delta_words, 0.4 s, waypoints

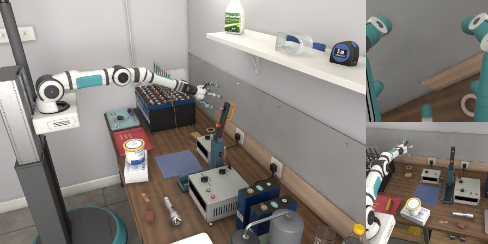R 178 694 1762, 82 44 36, -40 90 -18, 136, tips 0 -76 146, 72 -24 147, 44 61 147, -44 61 147, -72 -23 147. Camera 950, -2 45 90, 100 4 0

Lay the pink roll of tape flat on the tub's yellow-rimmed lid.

R down 103 tipaway 0t500501500i499500500m500500500r500501500l500500500
